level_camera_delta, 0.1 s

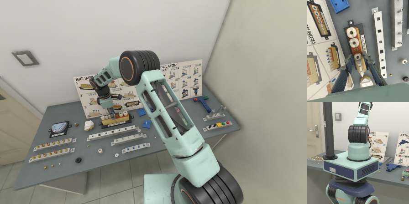R -273 662 484, 0 100 0, 29 0 -96, 35. Base. Camera 741, 0 74 67, 100 0 0

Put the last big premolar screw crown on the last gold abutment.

R500495500500500500500 B500500500
